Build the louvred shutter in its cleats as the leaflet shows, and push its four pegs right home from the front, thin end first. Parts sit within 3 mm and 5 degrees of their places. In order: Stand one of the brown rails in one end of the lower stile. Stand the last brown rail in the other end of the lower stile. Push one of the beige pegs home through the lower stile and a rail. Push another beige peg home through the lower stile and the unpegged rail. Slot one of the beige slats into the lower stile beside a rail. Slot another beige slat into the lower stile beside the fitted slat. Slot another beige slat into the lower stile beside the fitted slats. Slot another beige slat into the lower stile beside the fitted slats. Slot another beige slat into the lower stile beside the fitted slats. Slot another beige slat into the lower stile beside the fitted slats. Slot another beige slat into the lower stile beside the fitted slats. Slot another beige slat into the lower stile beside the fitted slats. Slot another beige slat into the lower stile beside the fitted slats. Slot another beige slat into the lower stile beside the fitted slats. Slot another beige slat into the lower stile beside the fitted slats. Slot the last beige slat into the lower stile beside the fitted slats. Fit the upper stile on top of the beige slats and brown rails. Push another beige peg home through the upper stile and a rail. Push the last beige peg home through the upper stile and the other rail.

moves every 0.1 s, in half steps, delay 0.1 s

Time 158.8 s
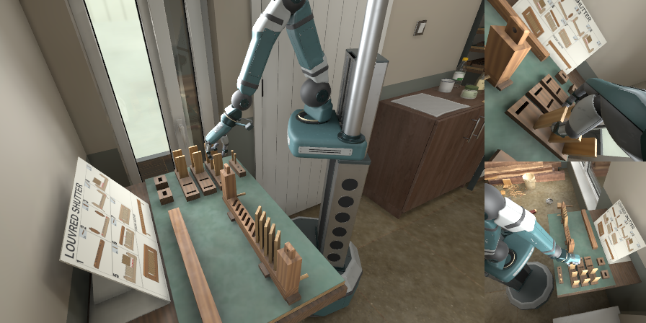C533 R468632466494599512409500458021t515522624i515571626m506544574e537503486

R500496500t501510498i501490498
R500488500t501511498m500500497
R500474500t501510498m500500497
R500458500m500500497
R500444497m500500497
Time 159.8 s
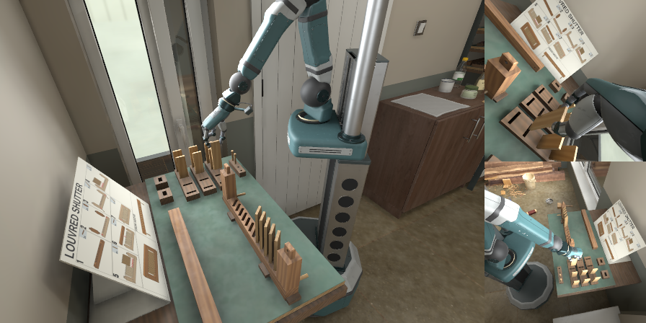C533 R467616461493599512411500453019t515523624i515569625m507544566e551499489

R483500398500478500500
R489500393500478500500m500501498
R502500390500476500500
R519500390500476500500
R535500392499476502500
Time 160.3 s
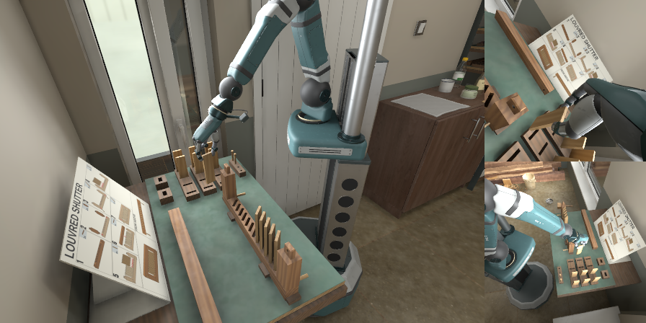C533 R463615435492599511423501436019t515523624i515569625m507545563e543502481

R544500396499476502500
R550500398499476502500
R555500399498476499500
R559500402498476499500
R569500409500476500500
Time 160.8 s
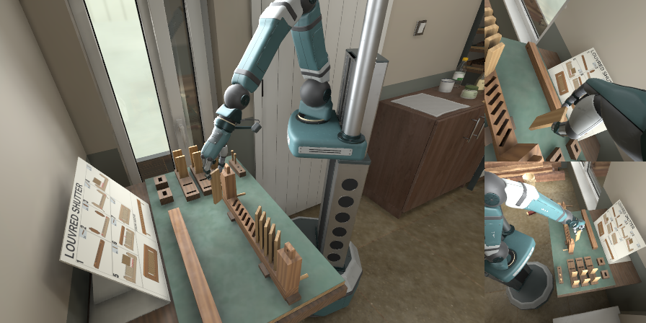C533 R474615408489599509439501420019t515523624i515569625m507545562e543504473

R578500418499476502500
R587500430497476500500
R587500440498478499500
R576500451500480500500
R559508464500486500500
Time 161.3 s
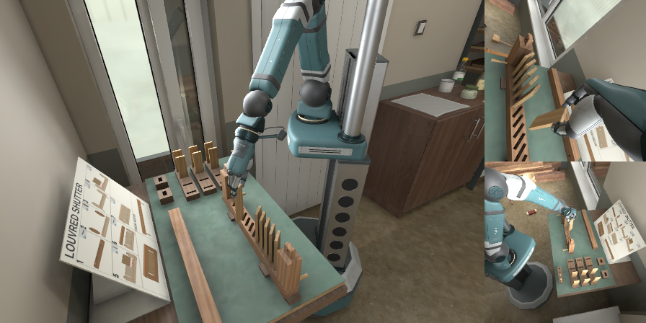C533 R493615388487599506458500409019t515523624i515569625m507545562e547504466

R539522477498492499500
R522528487498496499500
R512524494
R506516499
hold
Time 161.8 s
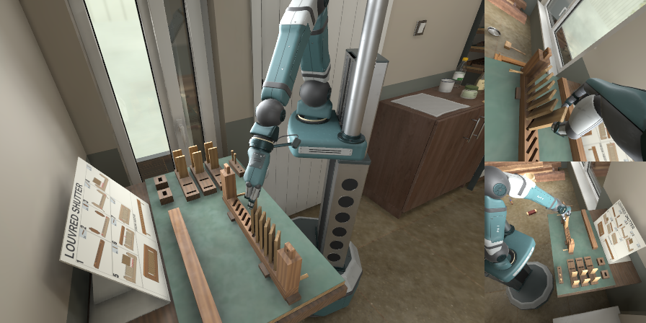C533 R502620382487599505465500406019t515523624i515569625m507545562e547506462

hold
hold
hold
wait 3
R498504499
R498510499
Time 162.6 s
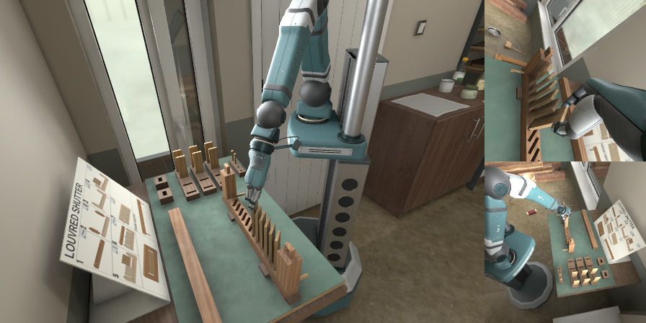C533 R502621382487599505465500406019t515523624i515569625m507545562e547506462

R498512499t502510499
R500514500
R500514500
R499512502
R499508502
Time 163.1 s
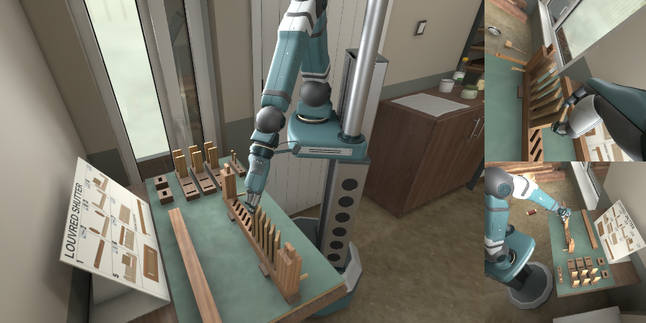C533 R502625382487599505465500406019t516523625i515569626m507545562e546507460

R499508502499498502500
hold
R500502500500500500500
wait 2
Rt500507498i500493498
Rt500502500i500498500
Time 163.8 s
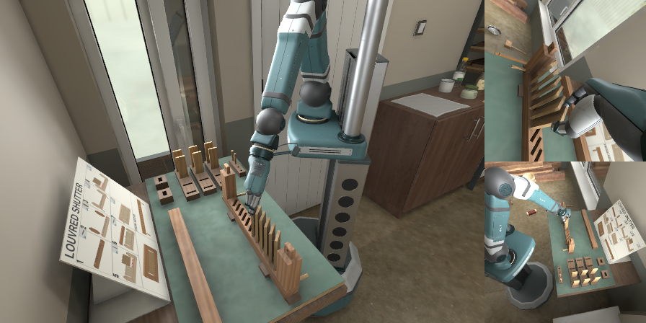C533 R501626382486599505466500406019t516523625i515569625m507545562e545508459

Rt500499500i500501500
Rt501497500i501504500
Rt500495500i500505500
Rt500493500i500508500m500499505
Rt499496500i500505500m500499506
Rt499499500m500500506
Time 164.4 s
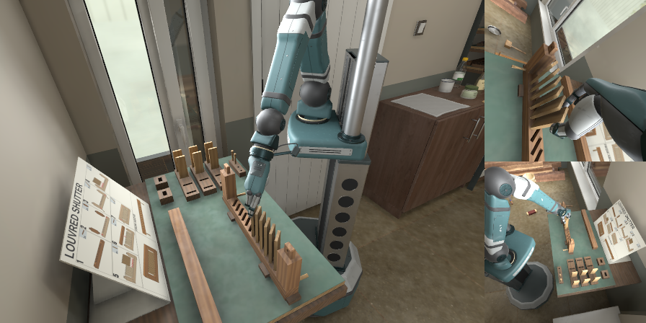C533 R501626382486599505466500406027t516517625i515574626m507544563e545508459

Rm500500506
R500492500m500500506
R500482500
R500466503
R496452505
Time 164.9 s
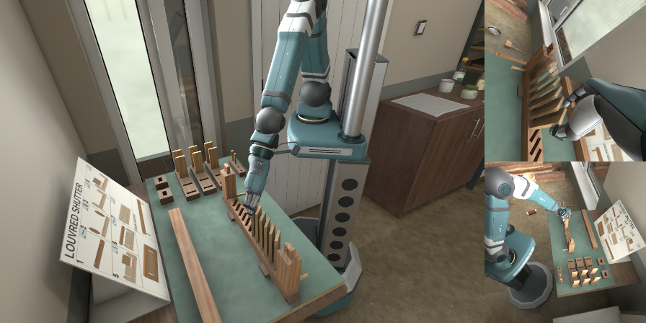C533 R501624382486599505466500406029t515516625i515577625m507544573e546507460

R487452518500504500500
R475460531500508500500
R456476550500514500500
R443490565500518500500
R434500576502520501500
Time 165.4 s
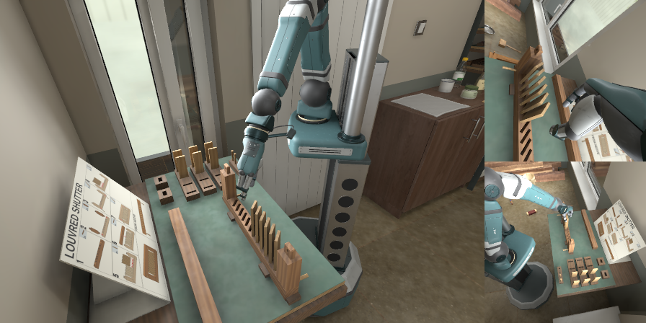C533 R496613389486599505460499408029t515516625i515577625m507544574e549503469

R429500579502522501500
R427500583502524501500
R426500584502524501500
R426500584502524501500
R424500586502524501500
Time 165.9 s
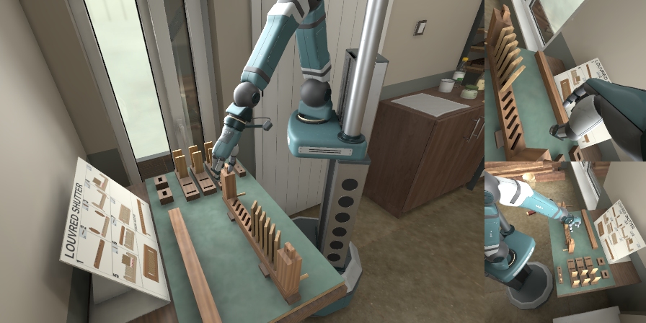C533 R478613409487599508442499419029t515516625i515577625m507544574e546502475

R426500587502524501500
R426500587502524501500
R426500587502524501500
R425500589502522501500
R425502589502522501500
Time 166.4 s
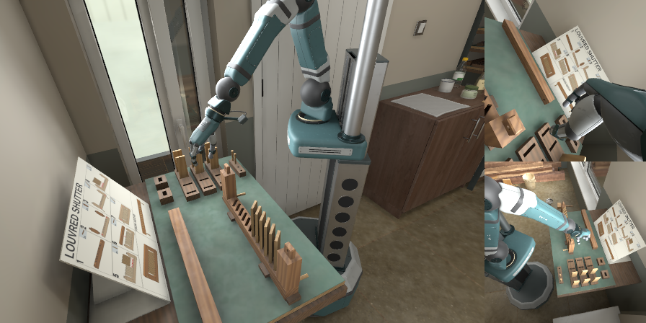C533 R460613431489599512425500434029t515516625i515577625m507544574e541502480

R426500587502522501500
R426500587502522501500
R429502587502520501500
R435512579502518501500
R443526567502514501500
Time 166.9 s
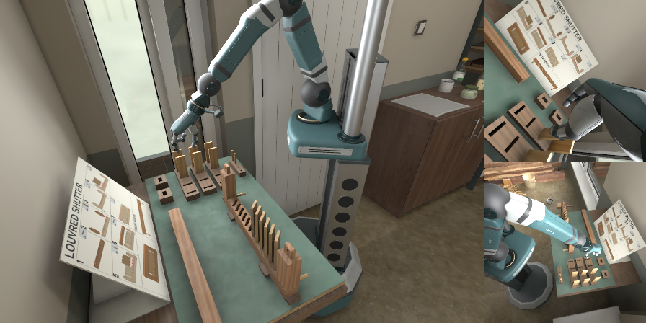C533 R441614453492599514413500450029t515516625i515577625m507544574e533505484

R460546548502510501500
R477564531502506501500
R490564517
R497556508
R500540503
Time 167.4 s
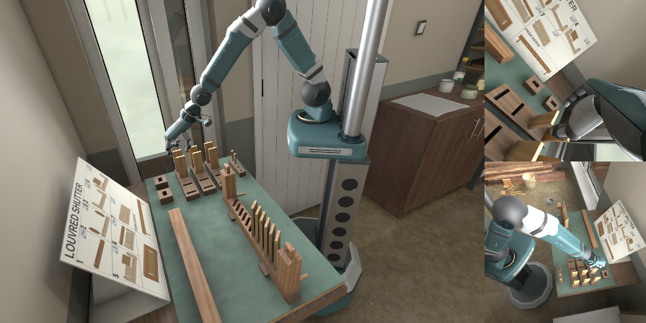C533 R432626464493598516409501458029t515516625i515577625m507544574e521511484

R500524500
R500510500
hold
hold
hold
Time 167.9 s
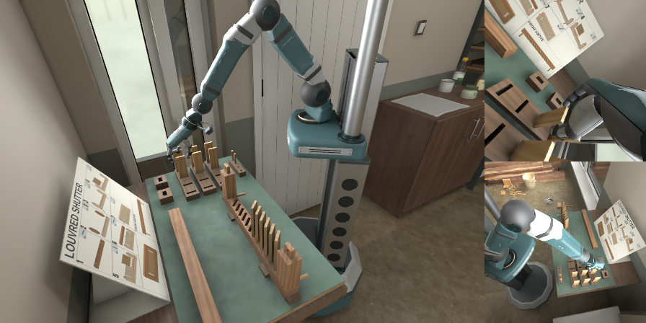C533 R432632464493598516409500458029t515516625i515577625m507544574e517514484

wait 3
Rt500512500i500488500
Rt500504499i500496499
Rt500504500i500496500
Rt500502499i500497499
Rt501507499i501492499m500500499
Rt501511498i501489498m500500497
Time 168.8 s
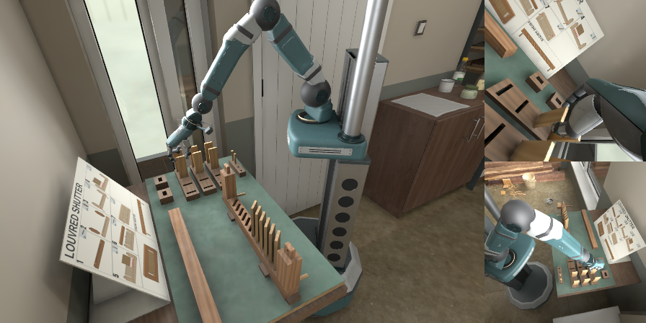C533 R432632464493598516409500458020t515522624i515571625m507544574e517514484

R500496500
R500488500m500500497
R500476500m500500497
R500462500m500500497
R501446498m500500497
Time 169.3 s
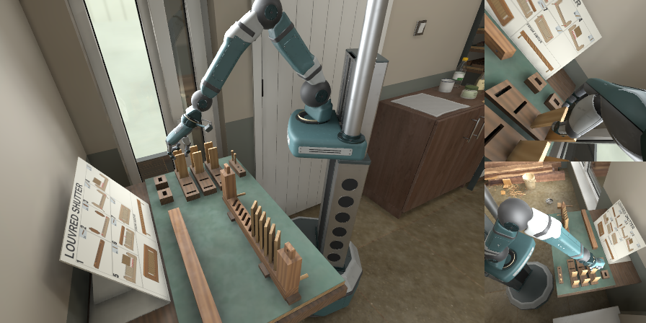C533 R432629464493598516409500458019t515523624i515569625m507544569e519513484

R502438497
R509444484500496500500m500500497
R517462463500492500500
R528482441500488500500m500500497
R536494424500484500500
